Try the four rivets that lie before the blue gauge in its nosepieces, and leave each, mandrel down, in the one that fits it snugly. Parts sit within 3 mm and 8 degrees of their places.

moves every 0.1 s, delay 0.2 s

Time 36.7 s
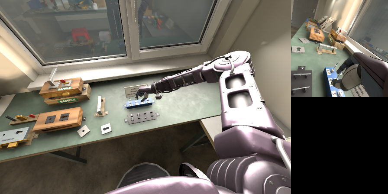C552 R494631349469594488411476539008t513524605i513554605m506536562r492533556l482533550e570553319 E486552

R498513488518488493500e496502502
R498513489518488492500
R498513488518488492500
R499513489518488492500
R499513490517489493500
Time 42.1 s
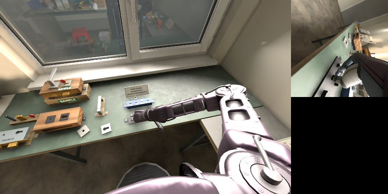C552 R493646327489588547402498481000t513533604i514546605m506537558r492534551l482533546e579577311 E486552

R501484509482511508500
R501485511482511508500
R502486512483512508500
R501487513483512508500e499477506
R502488514483511508500e494472509
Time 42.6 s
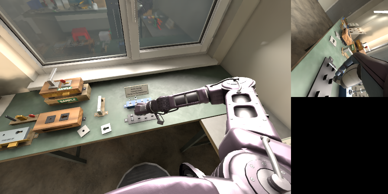C552 R493638331483596521402482505000t513533604i514546605m506537558r492534551l482533546e581568312 E486552

R502489516483511508500e488468512
R503490516483511508500
R503491517483511507500
R503492518483511507500
R503493519483512507500
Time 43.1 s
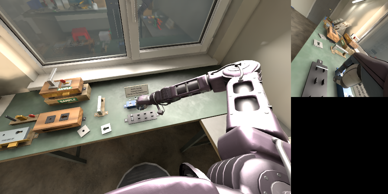C552 R494634338473596499407474526000t513533604i514546605m506537558r492534551l482533546e575555317 E486552

R504494518483512508500t501503499i500498499e489492505
R504495517483511508500e493499503
R504497517483511508500e496505502
R503498517483511508500e496508502
R502499516483511508500
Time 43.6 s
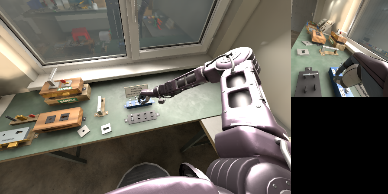C552 R496631347457587477419474553000t514533604i514546605m506537558r492534551l482533546e569550320 E486552

R503500516482512508500
R503500515483512507500
R502501514483512507500
R502501513483511508500e507522496
R502503511483511508500e509525495
